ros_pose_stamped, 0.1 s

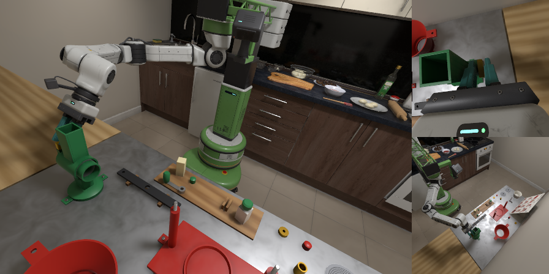R 1049 -43 171, 65 3 -76, 4 -100 0, 22. Base. Camera 1241 504 547, -74 -38 -56, -53 83 14
pose: {position: {x: 1.0491, y: -0.0434, z: 0.1708}, orientation: {x: -0.937, y: -0.018, z: -0.349, w: 0.007}}
gripper: {position: 0.0217}
base: {forward: 0.0000, left: 0.0000, turn_left: 0.000}

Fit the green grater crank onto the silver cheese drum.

pose: {position: {x: 1.0455, y: -0.0446, z: 0.1773}, orientation: {x: -0.937, y: -0.018, z: -0.349, w: 0.007}}
base: {forward: 0.0000, left: -0.0001, turn_left: 0.000}
